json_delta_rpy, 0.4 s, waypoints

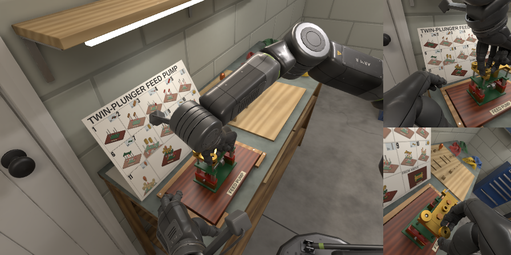R 517 -18 165, 1 0 -100, -19 -98 0, 18, tips 15 30 124, 24 63 125, 5 63 124, -10 43 56, -22 42 51. L 519 139 152, -13 -60 -79, -89 43 -18, 96, tips 15 12 123, 21 -106 124, 4 -106 125, -13 -107 122, -28 -104 102. Base. Camera 426 362 610, 26 -71 -65, -96 -28 -8

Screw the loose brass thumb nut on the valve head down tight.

{"right": {"position": {"x": 0.6, "y": 0.0, "z": 0.0}, "rotation": {"roll": 0.1, "pitch": 0.4, "yaw": 0.0}, "grip": 0.25, "thumb": {"thumb_x": 0.7, "thumb_y": -2.8, "thumb_z": 0.2}, "index": {"index_x": 0.1, "index_y": 3.7, "index_z": -0.1}, "middle": {"middle_x": 0.0, "middle_y": 4.1, "middle_z": 0.2}, "ring": {"ring_x": -0.1, "ring_y": 0.3, "ring_z": -0.2}, "little": {"little_x": 0.6, "little_y": -0.8, "little_z": 0.6}}, "left": {"position": {"x": 0.5, "y": -0.1, "z": -0.3}}, "base": {"forward": 0.1, "left": 0.0, "turn_left": 0.0}}
